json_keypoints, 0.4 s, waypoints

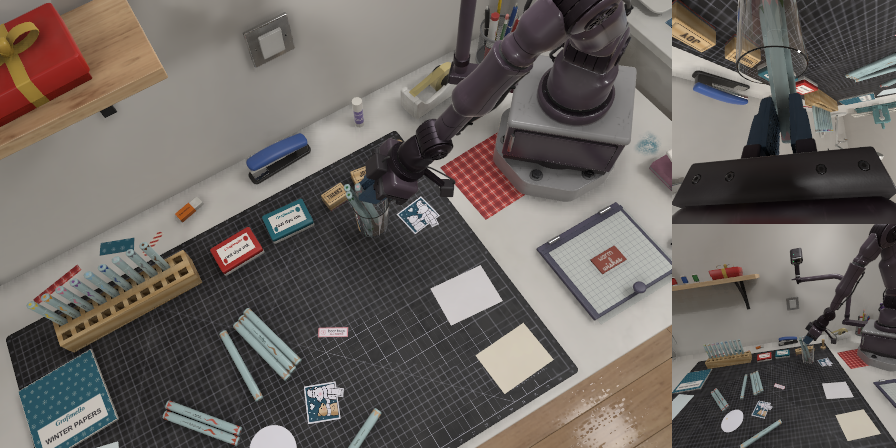R 254 -317 150, 18 -57 -80, 95 33 -2, 14. Camera 730 -139 1040, -40 -22 -89, -28 95 -11
{"arm": {"points": [232.8, -248.5, 246.4, 238.3, -322.2, 150.3, 270.5, -311.1, 149.7]}}

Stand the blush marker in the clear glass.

{"arm": {"points": [233.1, -248.5, 235.2, 245.3, -319.9, 138.9, 264.3, -313.3, 138.6]}}
